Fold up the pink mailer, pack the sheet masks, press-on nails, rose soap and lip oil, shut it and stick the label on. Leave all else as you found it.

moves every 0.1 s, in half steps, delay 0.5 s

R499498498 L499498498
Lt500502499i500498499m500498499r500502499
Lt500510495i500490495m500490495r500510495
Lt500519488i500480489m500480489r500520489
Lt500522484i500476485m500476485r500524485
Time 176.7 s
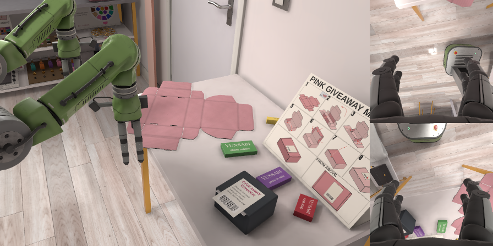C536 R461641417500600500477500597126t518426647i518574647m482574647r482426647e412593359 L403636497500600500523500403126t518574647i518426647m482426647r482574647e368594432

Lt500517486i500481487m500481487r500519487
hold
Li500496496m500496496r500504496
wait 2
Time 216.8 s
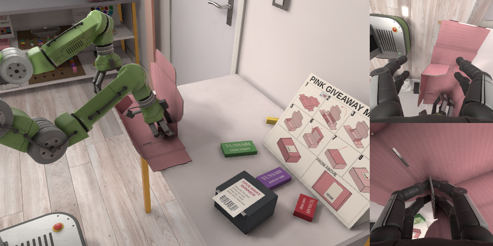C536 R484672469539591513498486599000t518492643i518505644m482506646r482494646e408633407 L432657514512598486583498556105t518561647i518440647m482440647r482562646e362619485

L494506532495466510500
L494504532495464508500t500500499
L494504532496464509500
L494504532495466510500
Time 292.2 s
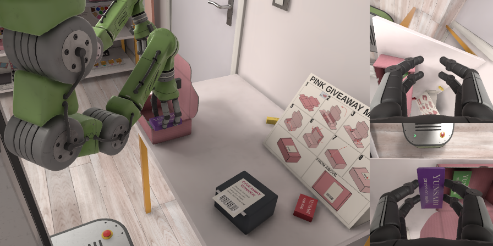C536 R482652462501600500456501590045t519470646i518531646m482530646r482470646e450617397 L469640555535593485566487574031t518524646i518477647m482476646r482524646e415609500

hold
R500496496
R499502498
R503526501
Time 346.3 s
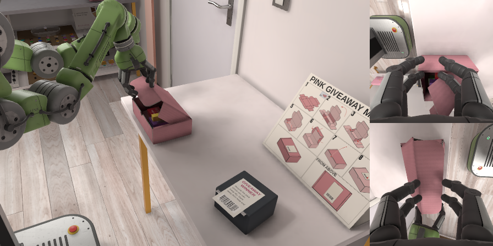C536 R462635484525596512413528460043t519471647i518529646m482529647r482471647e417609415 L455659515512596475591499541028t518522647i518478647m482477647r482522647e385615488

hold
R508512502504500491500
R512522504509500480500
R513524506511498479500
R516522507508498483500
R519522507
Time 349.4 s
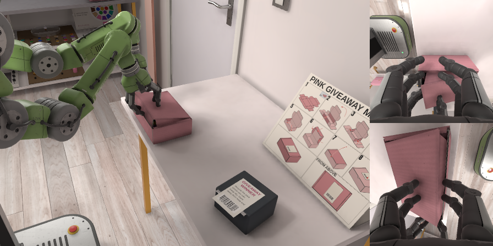C536 R466656486527596512413529459047t519467647i518531647m482530646r482467646e417619412 L455659515512596475591499541028t518522647i518478647m482477646r482523646e385615488

Rr500500501
Rt499499500
Rr500501501 Lr500498501
R500506500 L495524496
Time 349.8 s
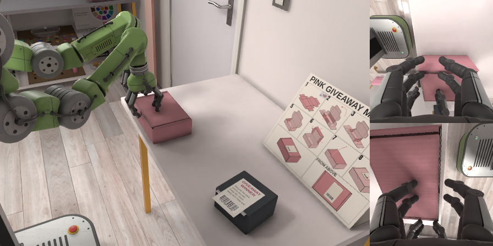C536 R465659485507600503410508458054t519465647i518535647m482535647r482463646e423614418 L455659515512596475591499541028t518522647i518478647m482477646r482522646e385615488

R500492500r500502501 L496512498501500502500
R502474499500500500500 L499494498
R503452501 L499468498
R499444498 L506444499t500496500i500503500m500506500r500495500
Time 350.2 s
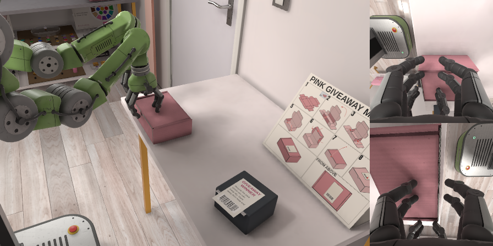C536 R465659485505600503410506458055t518464647i518535647m482535647r482463646e424614419 L455659515512596475591499541028t518522647i518478647m482478647r482523647e385615488

R495462496 L534446503507500500500t500494500i500506500m500511498r500493499
L568464508512500504500t500494500m500512498r500493499
L590480513514498508500t500494499i500506499m500510498r500493499
L599488517516498507500t500494500i500506500m500508499r500494500
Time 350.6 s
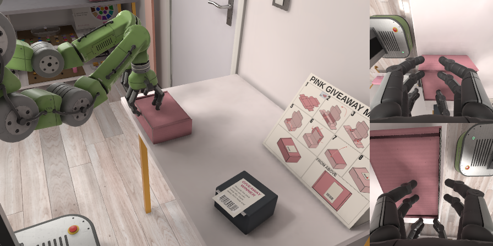C536 R465656485505600503409506458055t518464647i518535647m482535647r482464647e424613419 L455658515511596475591500541028t518522647i518478647m482477649r482521647e385614488

L599492517518498506500t500495500i500505500m500506500r500495500
L598490515518498506500t500495500i500505500m500505500r500495500
L595488515518498506500t500495500i500505500r500495500
L590488513518500506500t500495500i500505500r500495500
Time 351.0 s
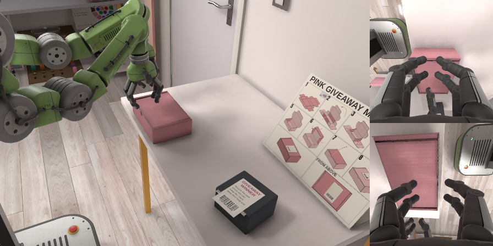C536 R464649485505600503410506458055t518464647i518535647m482535647r482464647e424610419 L465648517509598481591500541017t518516647i518483647m482487647r482514647e392608491

R499498498 L556494508513500502500t500496500i500505500
Lt500497498i500505498m500507497r500493497
L497500499t500488494i500517491m500518490r500481490
Lt500494497i500509496m500511495r500489495
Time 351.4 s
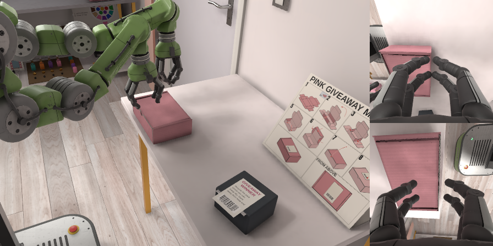C536 R465650485505600503409506458055t518464647i518535647m482535647r482464647e424610419 L487647521502600492591501542004t518509647i518489647m482494647r482509647e413599495

Lt500496499i500505498m500507497r500493497
Lt500497499i500504499m500506498r500494498
R500500496 Li500504498m500506497r500494497
L498498497t500497498m500506497r500494497
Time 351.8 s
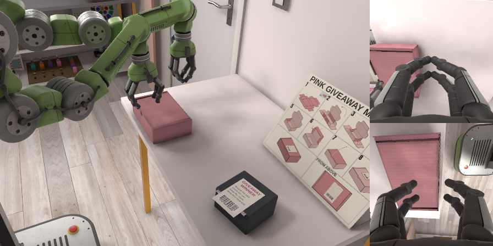C536 R465650485505600503409506458055t518464647i518535647m482535647r482464647e424609419 L497646523500600498591501542000t518506646i518493647m482494647r482506647e425591496

R498498497
Lm500505497
hold
Lr500495497
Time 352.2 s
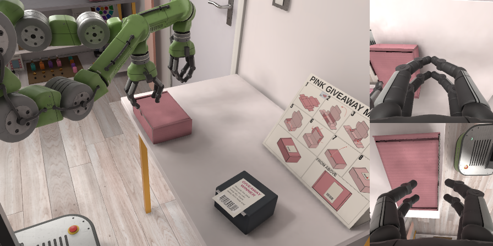C536 R465650485505600503410506458055t518464647i518535647m482535647r482464647e424609419 L496646523501600498591500542000t518505647i518493647m482494647r482506647e424592496

R499498498 Lt500498499i500504498 B496501500
Lr500495498 B484506500
Lm500505498r500495498 B469511500
B459515500
Lr500495498 B455515500
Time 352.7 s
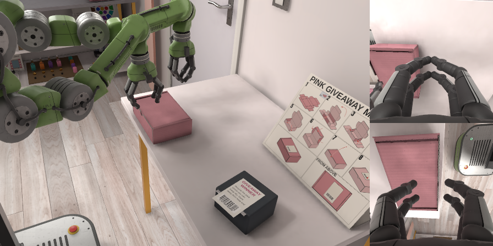C536 R465649485505600503409506458055t518464647i518535647m482535647r482464647e424610419 L496646523501600498591500542000t518506646i518493646m482494647r482506647e424592496

L492496498 B460514500
B472510500
B488504500
Lm500504498r500496498
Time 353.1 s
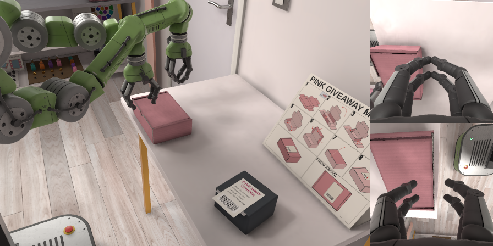C536 R459650484504600503409505458055t518464647i518535647m482535647r482464647e417609418 L491647522500600498591501542000t518506646i518493646m482494646r482507646e417592495

hold
hold
hold
hold
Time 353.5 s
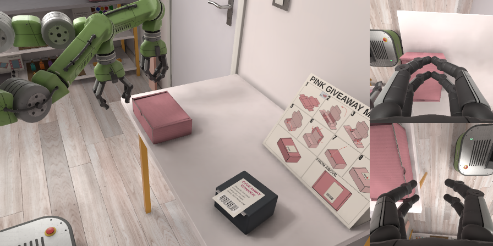C536 R438648482506600503410507458055t518464647i518535647m482535647r482464647e399609417 L470645520502600499591499542000t518506646i518493646m482494646r482507646e400592493

hold
hold
hold
hold
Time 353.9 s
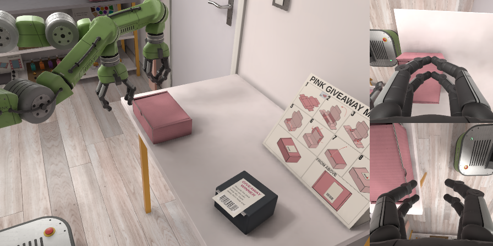C536 R441650482505600503409505458055t518464647i518535647m482535647r482464647e399609416 L473647520500600498591501542000t518506646i518493646m482494646r482507646e400592493

R545500482501510486500t500503500i500497500m500497500r500504500
R590500467500518472500t500508500i500491500m500491500r500509500
R608500458499520468500t500512500i500488500m500488500r500513500
R608496455501522467500t500512500i500487500m500487500r500513500 Li500503498
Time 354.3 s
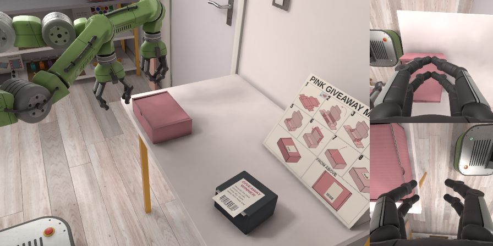C536 R439649482505600503410506458055t518464647i518535647m482535647r482464647e399609416 L471646520501600498591500542000t518506646i518493646m482494646r482507646e399592493

R608492451501522467500t500511500i500494500m500494500r500507500
R607488449502520464500t500505500i500494500m500494500r500506500 Li500503499m500503498
R605484446500520462500t500502499i500495498m500495498r500506498 Lr500497498
R601480443500520462500t501506498i500488496m500487496r500513496
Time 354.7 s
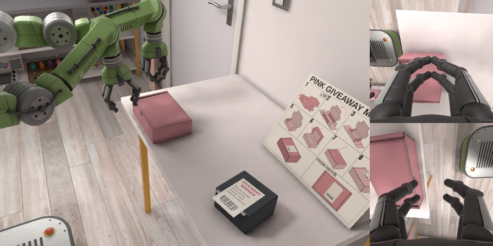C536 R450650479515599502408515464049t518467647i518532647m482532647r482468647e400611415 L471646520501600498591500542000t518506646i518493646m482494646r482507646e399592493

R597474441502518464500t500501500i500499500m500499500r500500499
R595470437503516463500r500497501
R593466434502516461500t500498501
R591464433502516461500
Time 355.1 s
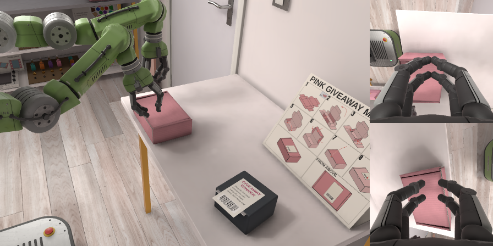C536 R474648469538592499410537478024t518481647i518521647m482521647r482480647e404614412 L471646520501600498591500542000t518506646i518493646m482494646r482507646e399592493

R587460431502514461500
R583454429501512460500r500499500
R579450426503512458500
R576446425502510457500
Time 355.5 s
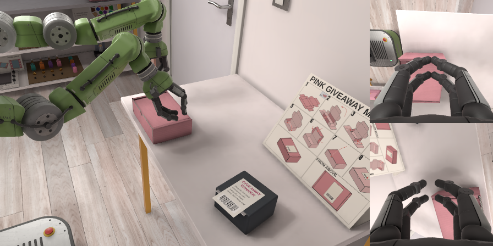C536 R497643456560579493420560490017t518483646i518516646m482516646r482485646e407617409 L471646520501600498591500542000t518506646i518493646m482494646r482507646e399592493

R570442422502506457500
R564440421502504457500
R561436419501500455500
R556432419500496453500
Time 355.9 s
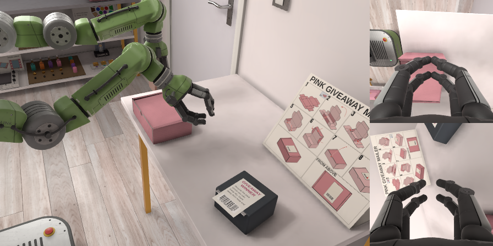C536 R516634441579560486439579499020t518482647i518518646m482518647r482483646e409620404 L471646520501600498591500542000t518506646i518493646m482494646r482507646e399592493

R548430417496492451500
R541430417496486451500
R528442422495476456500
R515456432492472463500 Li500504499
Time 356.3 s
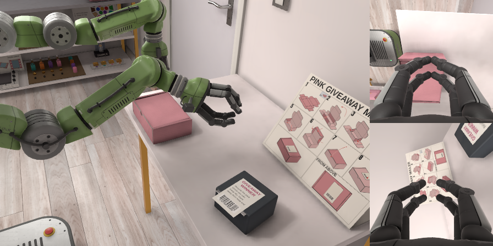C536 R533622425592534482466594503020t518482647i518518646m482518647r482482646e411623399 L471646520501600498591500542000t518506646i518493646m482494646r482507646e399592493

R501476452492476475500
R495492473494484487500
R497500483496488493500 Li500504498
R496502486495488496500
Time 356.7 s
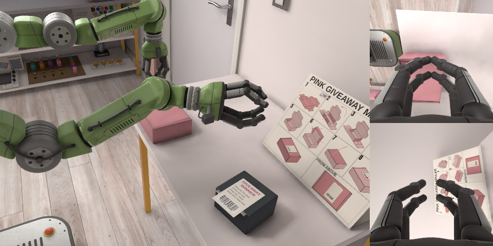C536 R544606408599501488499600500020t518482647i518518646m482518647r482482646e411626391 L471646520501600498591500542000t518506646i518493646m482494646r482507646e399592493

R491498482495490496500
R489494478497490495500
R489502481495484496500
R480526475490474503500
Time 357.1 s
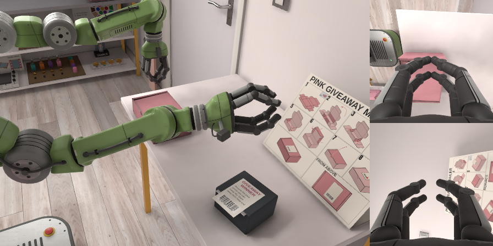C536 R546600398598483505517598496020t518482647i518518646m482518647r482482646e409626384 L471646519501600499591500542000t518506646i518493647m482494646r482507646e399592493

R468552466486466511500e498460471
R455576460485464521500e492494467
R450590456487466529500e490510468
R444596454487472533500e489516474
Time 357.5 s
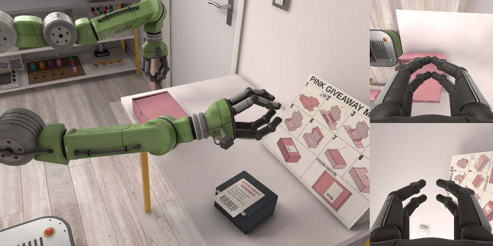C536 R545600394597480513521598495020t518482647i518518646m482518647r482482646e407609381 L471646520501600498591500542000t518506646i518493646m482494646r482507646e399592493

R442594455489476535500
R440590455490482537500
R437586454491486538500
R434584453492488537500
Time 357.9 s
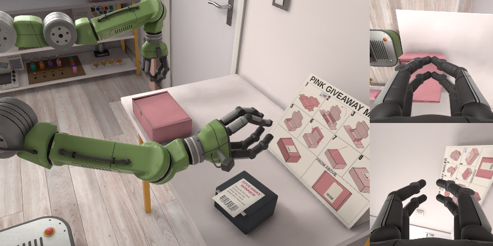C536 R539611388593489536515598490020t518482647i518518646m482518647r482482646e406601375 L472646520501600498591500542000t518506646i518493646m482494646r482507646e399592493

R438576456493490535500
R460546473495494522500
R487514489
hold
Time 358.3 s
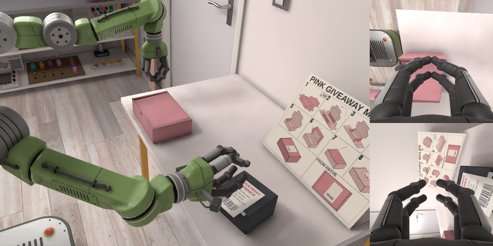C536 R526633379584516552492598484020t518482647i518518646m482518647r482482646e403601370 L471646520501600499591500542000t518506646i518493646m482494646r482507646e399592493

hold
R498496501
hold
R502510503506500494500 Li500503499
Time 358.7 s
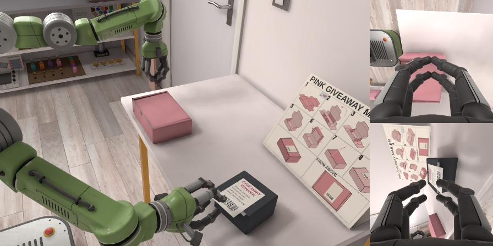C536 R514649371574536556471593478020t518482647i518518646m482518647r482482646e402600367 L471646519501600499591500542000t518506646i518493646m482494646r482507646e399592493

R510532508513500483500
R516544511516500476500
R521542515517500478500
R524528520513500483500
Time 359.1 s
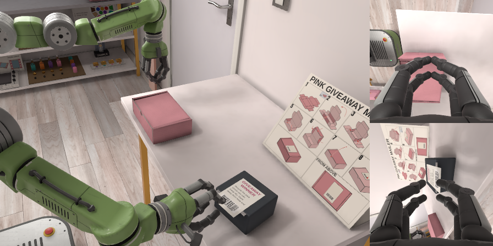C536 R514649371574537556470593478020t518482647i518518646m482518647r482482646e402600367 L471646520501600499591500542000t518506646i518493646m482494646r482507646e399592493

R525512522507500489500
R518502517503502493500
Re490544511
R499498503
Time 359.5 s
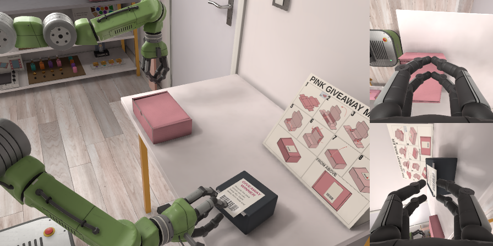C536 R517656373577523559482597486020t518482647i518518646m482518647r482482646e405606365 L471646520501600499591500542000t518506646i518493646m482494646r482507646e399592493

R498498501500500500500
R498498501t500505500i500495500m500495500r500505500
hold
Rt500505500i500495500m500495500r500505500
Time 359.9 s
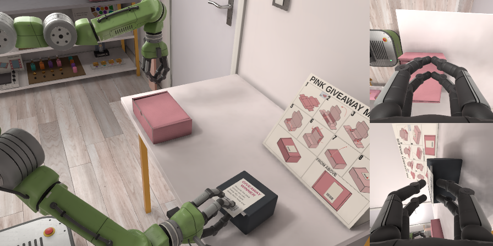C536 R522659376579514560489599492020t518482647i518518646m482518647r482482646e411611365 L472646520501600499591500542000t518506646i518493646m482494646r482507646e399592493

R498498501t500505500i500495500m500495500r500505500
Rt500505500i500495500m500495500r500505500 Lm500504499
Rt500505500i500495500m500495500r500505500
Rt500505500i500495500m500495500r500505500 Lr500496499
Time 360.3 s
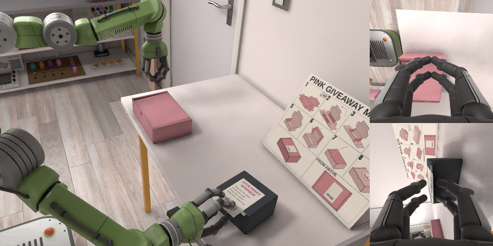C536 R522659377579514560489599492015t518485647i518516647m482516647r482484647e411611365 L471646520501600499591500542000t518506646i518493646m482494646r482507646e399592493

Rt500504500i500495500m500495500r500505500
Rt500503499i500495498m500495498r500505498
Rt500509495i500486493m500486493r500513493
Rt500515491i500478487m500478487r500521487
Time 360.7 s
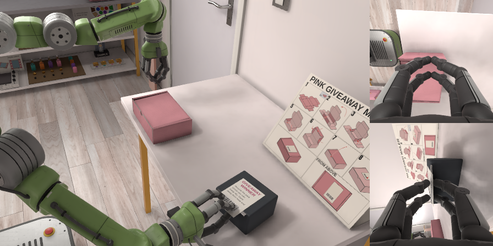C536 R522659377579514560489599492003t518491647i518510647m482510647r482490647e411611365 L471646520501600499591500542000t518506646i518493646m482494646r482507646e399592493

Rt500516491i500477487m500477487r500522487
Ri500478487m500478487r500521488
R493492497
R486482492e483504503
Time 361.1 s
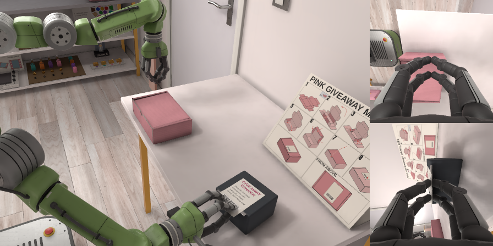C536 R522659377579514560489599492000t518494647i518507647m482507647r482493647e411611365 L471646520501600499591500542000t518506646i518493646m482494646r482507646e399592493

R477470486e471508506
R472460482498500501500e465506507
R471454480498500504500e466500506
R471452480498498504500
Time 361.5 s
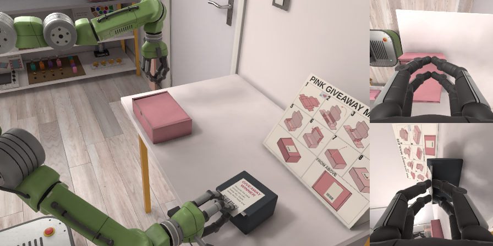C536 R522659377579514560489599492000t518495646i518506646m482505646r482495645e411611365 L471646520501600499591500542000t518506646i518493646m482494646r482507646e399592493

R488448503500500496500
R519444547502502485500
R537438580507504477500 Lm500503498
R539438591508504474500 Lr500497498
